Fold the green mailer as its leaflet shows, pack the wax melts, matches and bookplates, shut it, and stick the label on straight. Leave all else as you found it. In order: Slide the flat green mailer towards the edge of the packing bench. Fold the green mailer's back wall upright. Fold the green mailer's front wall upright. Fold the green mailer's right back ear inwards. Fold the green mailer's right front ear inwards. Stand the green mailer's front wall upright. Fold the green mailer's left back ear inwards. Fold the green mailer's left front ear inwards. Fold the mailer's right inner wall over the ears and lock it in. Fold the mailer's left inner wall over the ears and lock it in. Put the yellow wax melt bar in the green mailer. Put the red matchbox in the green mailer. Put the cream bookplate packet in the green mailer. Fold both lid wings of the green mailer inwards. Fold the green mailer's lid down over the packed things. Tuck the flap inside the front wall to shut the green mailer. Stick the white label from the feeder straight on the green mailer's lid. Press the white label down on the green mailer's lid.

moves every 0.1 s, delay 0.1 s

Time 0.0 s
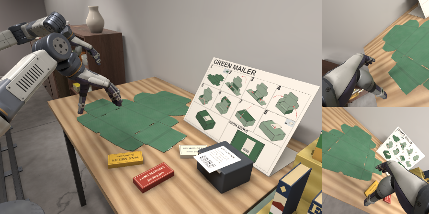C526 R449579411500600500581500559096t515488623i521606624m504606625r487607622l472604602e406562324 L409573514500600500419500441096t515512623i521394624m504394625r487393622l472396602e321541546

hold
R500499500 L500499500
R500495500e500495500 L500495500e500495500
R500490500e500490500 L500490500e500490500
R500485500e500484500 L500485500e500484500
R500481500e500481500 L500481500e500481500
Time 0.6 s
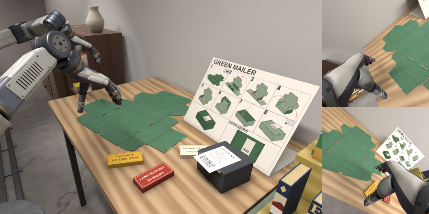C526 R449577411500600500581500559096t515488623i521606624m504606625r487607622l472604602e406561324 L409571514500600500419500441096t515512623i521394624m504394625r487393622l472396602e321539546

R500477500e501479501 L500476500e500478500
R500473500e502479502 L500473500e500476499
R500476500e501480502 L500476500e500478500
R500476500e501479501 L500476500e500477500
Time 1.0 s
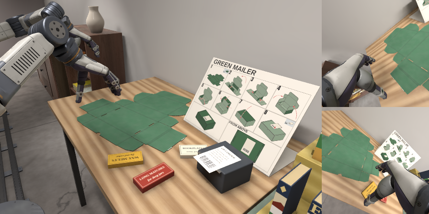C526 R449568411500600500581500559096t515488623i521606624m504606625r487607622l472604602e406553324 L409562514500600500419500441096t515512623i521394624m504394625r487393622l472396602e321530546

R500477500e500477500 L500477500e500477500
R500478500e500477500 L500479500e500478500
R500479500e500478500 L500479500e500479500
R500480500e500479500 L500479500e500479500
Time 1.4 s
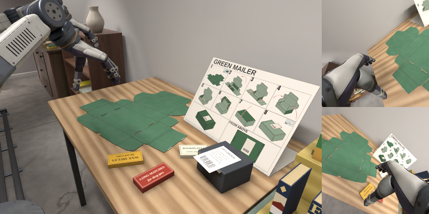C526 R449558411500600500581500559096t515488623i521606624m504606625r487607622l472604602e407544324 L409552514500600500419500441096t515512623i521394624m504394625r487393622l472396602e321521546

R500480500e500479500 L500479500e500479500
R500479500e500479500 L500479500e500479500
R500478500e500479500 L500479500e500479500
R500479500e500479500 L500479500e500479500
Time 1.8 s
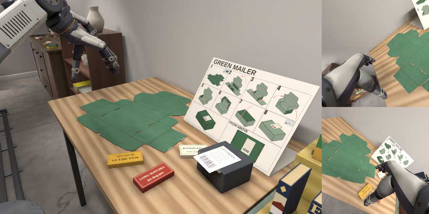C526 R449550411500600500581500559096t515488623i521606624m504606625r487607622l472604602e407535324 L409544514500600500419500441096t515512623i521394624m504394625r487393622l472396602e321513546

R500480500e500479500 L500480500e500480500
R500480500e500480500 L500480500e500480500
R500480500e500480500 L500480500e500480500
R500481500e500480500 L500481500e500480500
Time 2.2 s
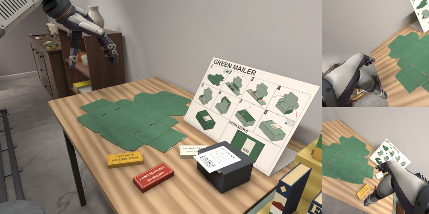C526 R449541411500600500581500559096t515488623i521606624m504606625r487607622l472604602e407527324 L409535514500600500419500441096t515512623i521394624m504394625r487393622l472396602e321504546

R500481500e500480500 L500481500e500480500
R500480500e500480500 L500480500e500480500
R500480500e500479500 L500480500e500480500
R500480500e500480500 L500480500e500481500
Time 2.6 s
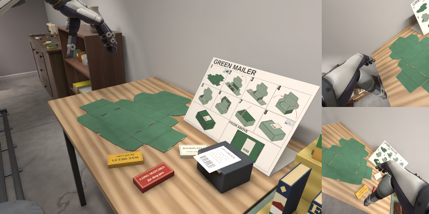C526 R449533411500600500581500559096t515488623i521606624m504606625r487607622l472604602e407519324 L409528514500600500419500441096t515512623i521394624m504394625r487393622l472396602e321496546

R500480500e500481500 L500481500e500481500
R500481500e500481500 L500481500e500481500
R500482500e500481500 L500482500e500481500
R500482500e499481499 L500482500e500481500
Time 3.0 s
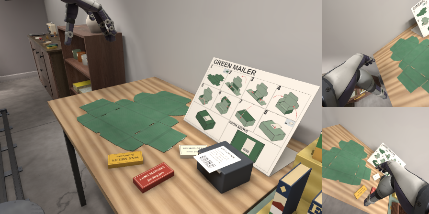C526 R449525411500600500581500559096t515488623i521606624m504606625r487607622l472604602e407511324 L409520514500600500419500441096t515512623i521394624m504394625r487393622l472396602e321488546

R500481500e500480500 L500481500e500481500
R500482500e500481500 L500482500e500482500
R500484500e499482499 L500485500e500484501
R500489500e497482497 L500489500e500486501
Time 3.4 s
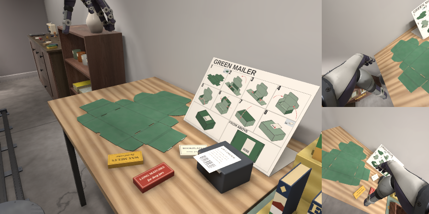C526 R449518411500600500581500559096t515488623i521606624m504606625r487607622l472604602e407503324 L409512514500600500419500441096t515512623i521394624m504394625r487393622l472396602e321481546

hold
hold
L500500500
hold
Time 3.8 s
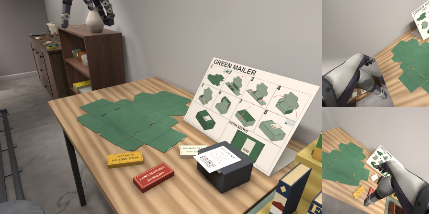C526 R449515411500600500581500559096t515488623i521606624m504606625r487607622l472604602e406499324 L409510514500600500419500441096t515512623i521394624m504394625r487393622l472396602e321477546

hold
hold
B500498500
B500490500
B500476500
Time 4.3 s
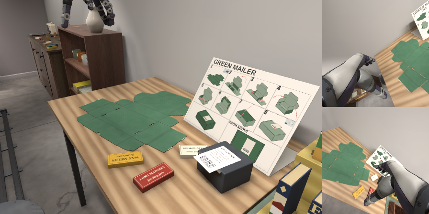C526 R449515411500600500581500559096t515488623i521606624m504606625r487607622l472604602e406499323 L409509514500600500419500441096t515512623i521394624m504394625r487393622l472396602e321477546

B500461501
B500449501
B500441501
B500435500
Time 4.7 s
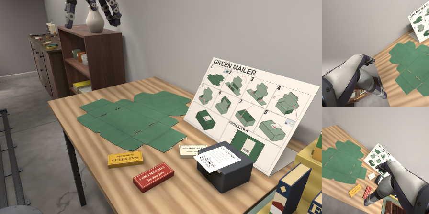C526 R457515401500600500581500559096t515488623i521606624m504606625r487607622l472604602e414499313 L417510504500600500419500441096t515512623i521394624m504394625r487393622l472396602e329477535

B499434501
B499437501
B500443501
B500452500
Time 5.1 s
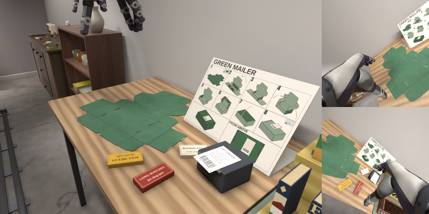C526 R473515379500600500581500559096t515488623i521606624m504606625r487607622l472604602e430499292 L433509482500600500420500441096t515512623i521394624m504394625r487393622l472396602e344477514

B500464500
B500478500
B500491500
hold
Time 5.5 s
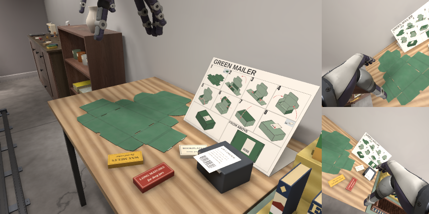C526 R484516365499600501581500559096t515488623i521606624m504606625r487607622l472604602e440499279 L443509468500600500420500441096t515512623i521394624m504394625r487393622l472396602e354477501

hold
hold
hold
hold
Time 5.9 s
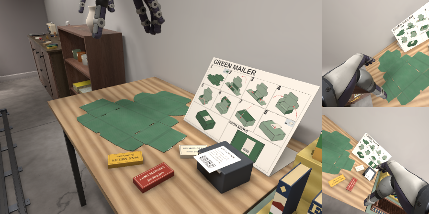C526 R482515367500600500581500559096t515488623i521606624m504606625r487607622l472604602e440499279 L442509470500600500420500441096t515512623i521394624m504394625r487393622l472396602e354477501

hold
hold
hold
B500502500
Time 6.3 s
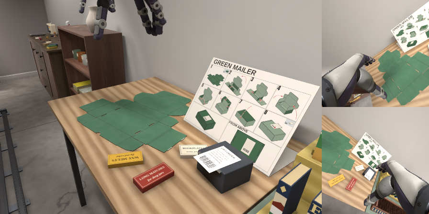C526 R483515366500600500581500559096t515488623i521606624m504606625r487607622l472604602e440499278 L442509469500600500420500441096t515512623i521394624m504394625r487393622l472396602e354477500

B500512500
B500528500
B500543500
B500549500
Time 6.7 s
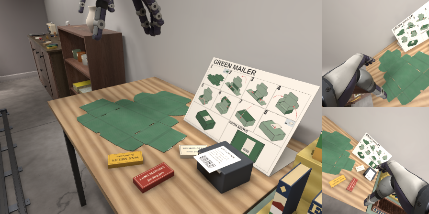C526 R481516368499600501581500559096t515488623i521606624m504606625r487607622l472604602e437499282 L441509471500600501420500441096t515512623i521394624m504394625r487393622l472396602e351477504

B500545500
B501533500
B501516498
B500502488
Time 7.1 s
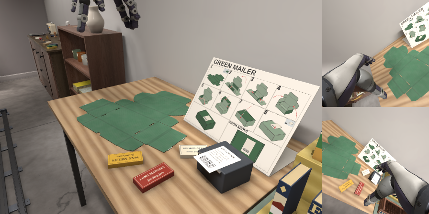C526 R468514387500600499581500559096t515488623i521606624m504606625r487607622l472604602e426499297 L427509490501600499420500440096t515512623i521394624m504394625r487393622l472396602e341477519

B499497471
B500498453
B500500443
B500500443
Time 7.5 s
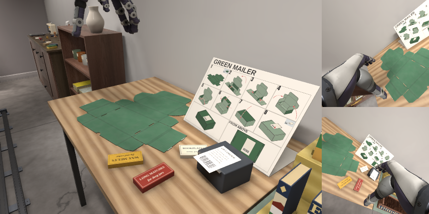C526 R469516373500600500585500553096t515488623i521606624m504606625r487607622l472604602e419499290 L436510478500600500415500447096t515512623i521394624m504394625r487393622l472396602e350477517

B500500451
B500500468
hold
hold
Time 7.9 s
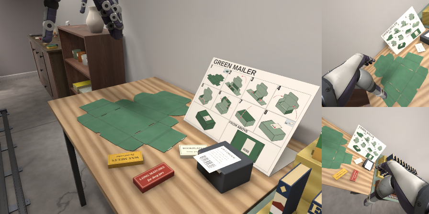C526 R464515353500600500591500541096t515488623i521606624m504606625r487607622l472604602e404499276 L446509462500600500409500459096t515512623i521394624m504394625r487393622l472396602e367477511

hold
hold
hold
hold
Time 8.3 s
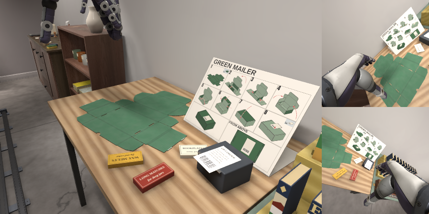C526 R464515354500600500591500541096t515488623i521606624m504606625r487607622l472604602e404499276 L446509463500600500409500459096t515512623i521394624m504394625r487393622l472396602e367477511

hold
hold
hold
hold
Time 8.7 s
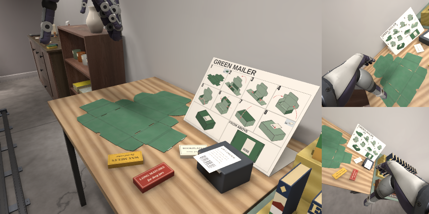C526 R464515353500600500591500541096t515488623i521606624m504606625r487607622l472604602e404499276 L446509462500600500409500459096t515512623i521394624m504394625r487393622l472396602e367477511

R500503500 L500503500
R500509499e500509500 L500509499e500509500
R500517499e501518500 L500517499e500518500
R500524500e500525500 L500524500e500524500
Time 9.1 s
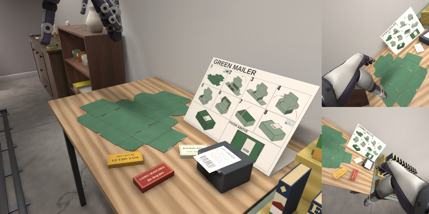C526 R464517353500600500591500541096t515488623i521606624m504606625r487607622l472604602e403499276 L446511462500600500409500459096t515512623i521394624m504394625r487393622l472396602e367478512

R501529501e498522499 L501528501e500525501
R500526501e498520499 L500526501e500523501
R500519500e499518499 L500520500e500520500
R500519499e500520500 L500519499e500520500
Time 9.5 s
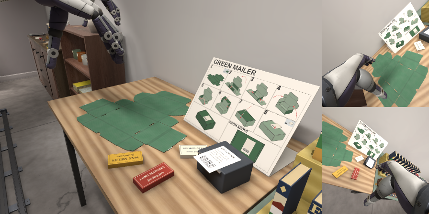C526 R464527353500600500591500541096t515488623i521606624m504606625r487607622l472604602e403509276 L446521462500600500409500459096t515512623i521394624m504394625r487393622l472396602e367488512

R500520499e500521500 L500520499e500520500
R500521500e500520500 L500520500e500520500
R500520501e500520500 L500520501e500520500
R500519500e501520500 L500519501e500520500
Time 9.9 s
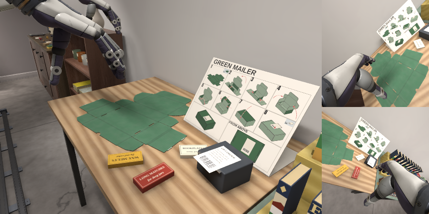C526 R464535353500600500591500541096t515488623i521606624m504606625r487607622l472604602e403517276 L446529462500600500409500459096t515512623i521394624m504394625r487393622l472396602e367496512

R500520500e501521500 L500520500e500520500
R500519500e501522501 L500519499e500520499
R500515500e503522502 L500515499e500518499
Re503514502 L500507500
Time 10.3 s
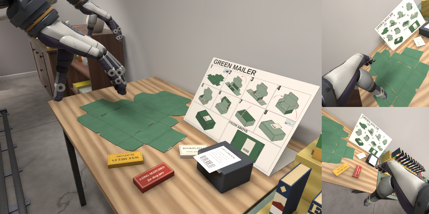C526 R464543353500600500591500541096t515488623i521606624m504606625r487607622l472604602e403525276 L446537462500600500409500459096t515512623i521394624m504394625r487393622l472396602e367504512

hold
hold
hold
hold
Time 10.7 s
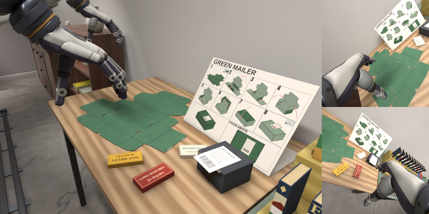C526 R464545353500600500591500541096t515488623i521606624m504606625r487607622l472604602e404529277 L446539462500600500409500459096t515512623i521394624m504394625r487393622l472396602e367507511

hold
Lt505497501i500497499m500499500
Lt534476501i501487494m500492499r500497499
Lt557446489i503478488m500478495r499488496l498496497
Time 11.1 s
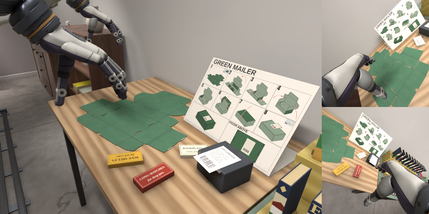C526 R464545353500600500591500541096t515488623i521606624m504606625r487607622l472604602e404528276 L446539462500600500409500459096t516511623i521394624m504394625r487393622l472396602e367507511

Lt553420469i505468477m500465486r497476488l494493495
Lt516411454i505474479m500468484r496472484l491487489
Lt486433461i503485487m501479486r497480487l490484486
Lt477463478i501495494m501490491r498490492l493489489
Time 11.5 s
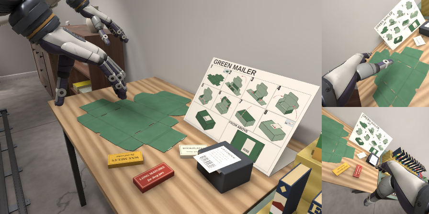C526 R464545353500600500591500541096t515488623i521606624m504606625r487607622l472604602e404528276 L446539462500600500409500459057t580434597i526363605m504360614r485370611l467391599e367507511

Li500497496m500493493r499494494l496494493
Lt493495498i500497496m500495495r499495495l499497496
Rt505503501i500503499 Lr499495494l500498498
Rt534524502i501513494m500508499r500503499 Ll499495494
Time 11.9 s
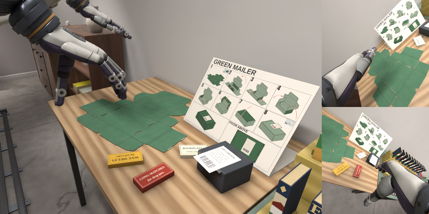C526 R464545353500600500591500541096t515488623i521606624m504606625r487607622l472604602e404528276 L446539462500600500409500459030t557397575i527357598m504348603r483358601l461382591e367507511

Rt557554489i503522488m500522494r499512496l498504497 Lt501501500r500500499l499496495
Rt553580469i505532477m500535486r497525488l494507495 Lt500500499r500501500
Rt516589453i505526479m500532484r496528484l491513489 Lr500497496
Rt486567460i503516485m501522486r497520486l490516486
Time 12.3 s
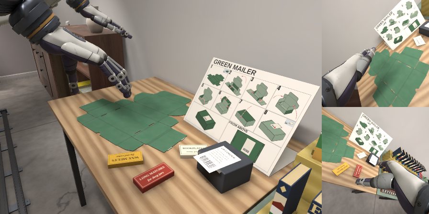C526 R464545353500600500591500541077t571535615i524626613m504628620r486619617l470606601e404528276 L446539462500600500409500459030t556397575i527356596m504347602r483359602l461379588e367507511

Rt478537477i501505494m501513489r498511491l493511489
Rt488513491i500503496m500507493r499507493l496506493
Rt494505497r499506493l499503496
Rt496502499l500502498
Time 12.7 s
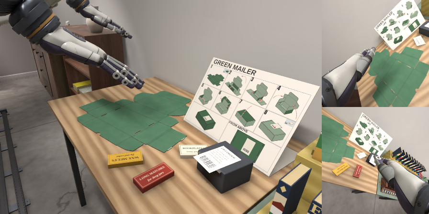C526 R464545353500600500591500541029t559601575i526640602m505652604r483641602l461618591e404528276 L446539462500600500409500459030t556396574i527356596m504347602r483358601l461379588e367507511

Rt497501501l499504494 L500501499499500500500r500501500
L500504496496499501500r500497496
Rt500501500 L499506493493499502500
L498509489490499503500
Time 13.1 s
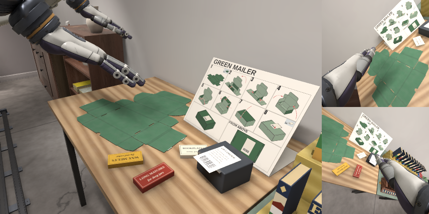C526 R464545353500600500591500541028t556603575i526640601m504653602r483645597l461620588e404528276 L446540461500600498409499458030t556396574i527356596m504347602r483360603l461379588e367508512

L497511486487498504500e501507501
Rt501500500 L497512483484497505500e501507501
Rt500499500 L496512480482496506500e501510501
L495513477479495508500e502515501
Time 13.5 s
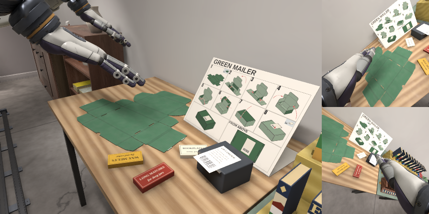C526 R464545353500600500591500541028t556604574i526640601m504653602r483645597l461620588e404528276 L445543455495598481411487457030t556396574i527356596m504347602r483358601l461379588e367510512

Rt499500500 L494512474476494509500e502517501
Rt498501500 L494510472473493511500e500516502
L493508470471491512500e501519501
Rt498501500e501502501 L494503470469489514500e500522501
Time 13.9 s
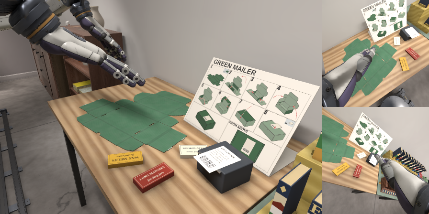C526 R464545353500600500591500541029t557603574i526640601m504653602r483645597l461620588e404528276 L442548444486585450417462459030t556396574i527356596m504347602r483358601l461379588e368517512

Rt501500500 L494499470467488516500r500501500e500523501
Rt501500500 L496495471464487519500r499497496e499525501
Rt501500500e500500500 L498489473463486521500e499526500
Rt499500500 L501485478461484524500e496528501
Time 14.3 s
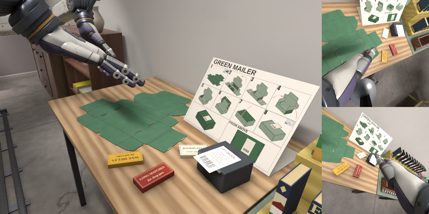C526 R464545353500600500591500541028t557604574i526640601m504653602r483645597l461621588e404529277 L440546430482550415435429472030t556396574i527356596m504347602r483360603l461379588e368526513

Rt501500500 L504481483460483527500e494529501
Rt501500500 L508479491459482530500e494530500
Rt499500500 L513476498457483533500r500497496e493532499
Rt498500500 L520477508456483536500e492532498
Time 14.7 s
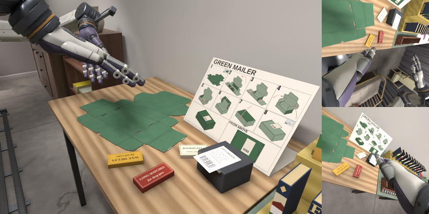C526 R464545353500600500591500541028t557604574i526640601m504653602r483645597l461621588e404528276 L442537422497493400470405508030t556396574i527356596m504347602r482358601l461379588e366537513

Rt497501500 L525479519454483539500e490533498
Rt494502500 L530482529453483542500e488533497
Rt499501500 L534484537450483544500e489533495
Rt501500500 L538483539448483543500e490531493
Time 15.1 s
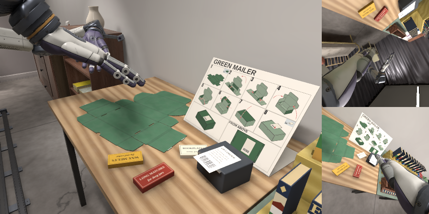C526 R464545353500600500591500541027t554604574i526640601m504653602r483645597l461621588e404528276 L453526430537444426510423563030t556396574i527356596m504347602r483358601l461379588e362550512

Rt503499500 L535479532452484537500e495525491
L528472521461486529500e501516490
Rt501499500 L520467512467487523500l500501500e505510490
Rt500500501 L513465509470488520500e507508489
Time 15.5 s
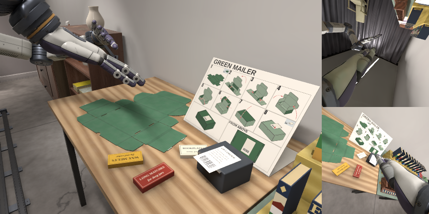C526 R464545353500600500591500541028t556604574i526640601m504653602r483645597l461621588e404528276 L469518445580444479517487598030t556396574i527356596m504347602r483358601l461379587e360559509

L508467509470489518500e507507489
L504471512469490518500l499496495
L500477513467491518500
L497483516466492518500l499496495e506507489
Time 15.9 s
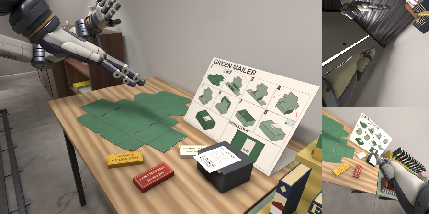C526 R464545353500600500591500541028t556604575i526640601m504653602r483645597l460621588e404528276 L474506451593466512499532595030t556396574i527356596m504347602r483358601l461381590e363562505

L496491519465493518500e505506490
L496498524464492519500e504503493
L497509528462492521500e503503495
L497518532460491522500e501502498
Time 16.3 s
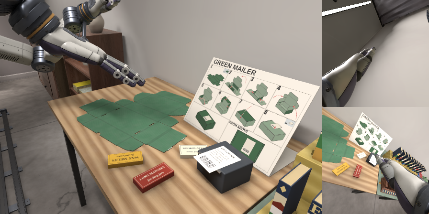C526 R464545353500600500591500541028t555604575i526640601m504653602r483645597l460621588e404528276 L472503459595503530477570568030t556396574i527356596m504347602r483358601l461380588e365564501

L496525535459490521500e499501500
L493529535458488520500e498500501
L490531534459486519500e498499503
L487533532461484519500e498499504
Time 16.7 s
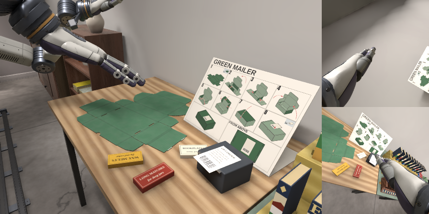C526 R464545353500600500591500541028t555604575i526640601m504653602r483645597l460621588e404528276 L470514472584547527448584517030t556396574i527356596m504347602r483358601l461380588e365564501

L483541532464483521500e495500506
L477560538470484526500e486504510
L471581544482489534500e475509516
L466592546494498538500
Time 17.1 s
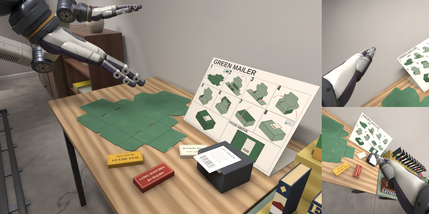C526 R464545353500600500591500541028t555604575i526640601m504653602r483645597l460621588e404528276 L463533485561579511428560465030t556396574i527356596m504347602r483358601l461380588e362565504

L462590542501508536500
L460580536503513532500
L460567531503515527500e465507515
L460556526501515523500
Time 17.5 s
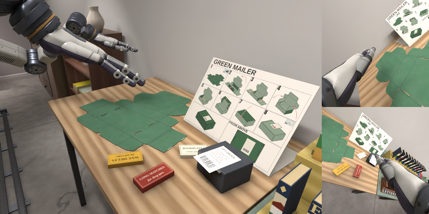C526 R464545353500600500591500541028t555604575i526640601m504653602r483645597l460621588e404528276 L446569502517598506407518468030t556396574i527356596m504347602r483358601l461379588e347569512

L461549523499514520500
L462542521498513517500
L464536518498513514500
L467530515497511512500
